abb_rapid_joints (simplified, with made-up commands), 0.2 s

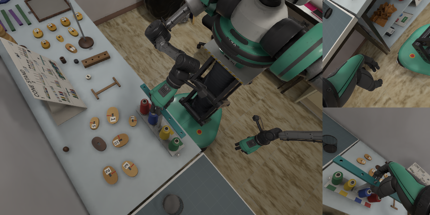R joints 53 16 -55 111 22 -105 61, 462 13 1039, -1 2 -100, 100 -1 -1, 17, tips 15 29 124, 23 61 126, 7 61 125, -10 43 56, -22 42 51. L joints -36 93 -41 119 164 23 -87, 118 364 716, -33 7 -94, -91 24 33, 30, tips 15 -24 124, 24 -69 125, 7 -69 126, -10 -40 66, -22 -39 59. Torso joints 330. Base. Camera 681 206 1698, -31 -28 -91, -78 62 7
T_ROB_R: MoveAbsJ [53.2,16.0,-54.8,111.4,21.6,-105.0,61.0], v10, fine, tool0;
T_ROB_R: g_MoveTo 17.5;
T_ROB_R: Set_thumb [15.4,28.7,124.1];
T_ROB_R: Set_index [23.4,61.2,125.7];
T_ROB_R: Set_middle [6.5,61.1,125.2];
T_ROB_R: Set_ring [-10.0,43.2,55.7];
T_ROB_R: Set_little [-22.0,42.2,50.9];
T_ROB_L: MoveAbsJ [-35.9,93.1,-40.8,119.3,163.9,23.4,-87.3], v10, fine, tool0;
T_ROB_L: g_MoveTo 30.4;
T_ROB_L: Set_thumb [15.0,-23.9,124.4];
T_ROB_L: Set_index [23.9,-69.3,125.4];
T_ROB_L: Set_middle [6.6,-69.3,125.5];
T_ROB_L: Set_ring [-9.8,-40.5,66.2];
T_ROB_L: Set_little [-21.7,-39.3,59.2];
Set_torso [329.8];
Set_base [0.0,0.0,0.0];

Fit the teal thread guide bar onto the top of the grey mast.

T_ROB_R: MoveAbsJ [53.3,16.0,-54.8,111.3,21.6,-105.0,61.0], v10, fine, tool0;
T_ROB_R: g_MoveTo 15.6;
T_ROB_R: Set_thumb [15.4,27.7,124.1];
T_ROB_R: Set_index [23.4,62.2,125.7];
T_ROB_R: Set_middle [6.5,62.1,125.2];
T_ROB_R: Set_ring [-10.3,42.6,55.9];
T_ROB_R: Set_little [-21.4,41.7,51.3];
T_ROB_L: g_MoveTo 30.8;
T_ROB_L: Set_thumb [14.8,-24.0,124.4];
T_ROB_L: Set_middle [6.6,-69.4,125.5];
T_ROB_L: Set_ring [-9.8,-40.5,65.9];
T_ROB_L: Set_little [-21.5,-39.3,59.3];
Set_base [0.0,0.1,0.0];
